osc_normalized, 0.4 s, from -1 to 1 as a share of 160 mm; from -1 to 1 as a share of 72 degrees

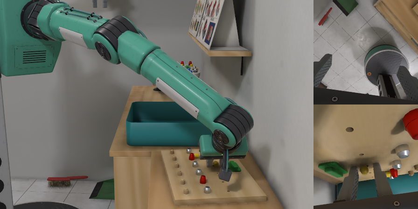R 310 -826 30, 35 61 -71, -87 49 0, 26. L 552 371 437, 0 0 -100, 0 -100 0, 110. Base. Camera -349 -1546 431, 53 81 -24, 84 -55 0

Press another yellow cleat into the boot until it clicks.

[0.000, 0.000, 0.000, 0.002, 0.000, 0.000, 1.00, 0.000, 0.000, 0.000, 0.000, 0.000, 0.000, -1.00, 0.000, 0.000, 0.000]
